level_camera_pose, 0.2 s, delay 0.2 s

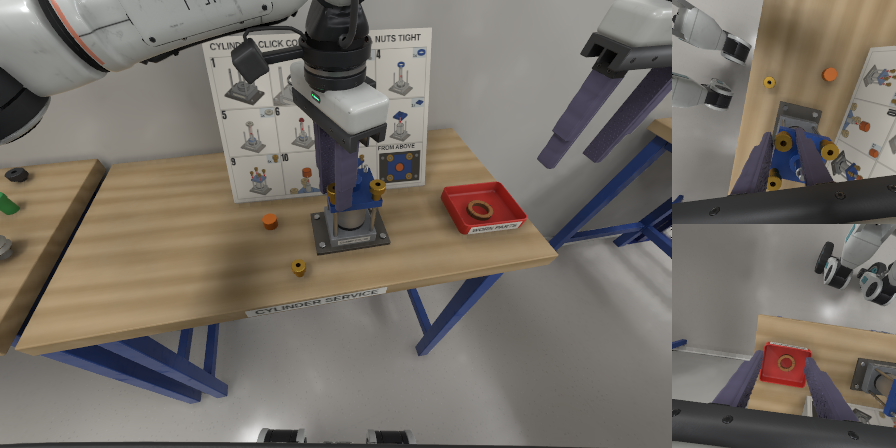R 326 227 313, 0 100 0, -98 0 -18, 62. L -1 289 301, 0 100 0, -53 0 85, 34. Base. Head 0 50. Camera 425, 0 77 64, 100 0 0
R581557328500600500402500482062 L500572325500600500447500585034 B500500500 E500500

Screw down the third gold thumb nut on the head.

L500571325500600500430500572034
